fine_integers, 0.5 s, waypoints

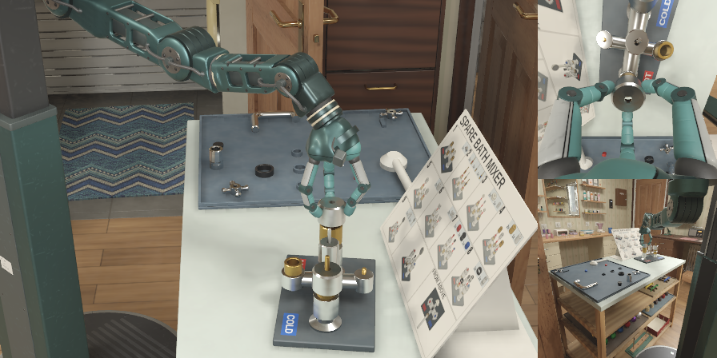R 109 -693 159, -10 -11 -99, -29 95 -8, 45, tips 0 -30 152, 28 16 152, -26 15 153. Base. Camera -944 -1540 956, 63 60 -48, 69 -73 -1
10902,-69306,15855,4349,-29892,1454,4497,0,-2980,15209,2772,1600,15226,-2645,1527,15262,0,0,0

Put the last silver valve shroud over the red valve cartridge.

10910,-69278,14416,4354,-29882,1481,3007,0,-2114,14935,1564,953,14814,-1337,923,14833,18,0,-3
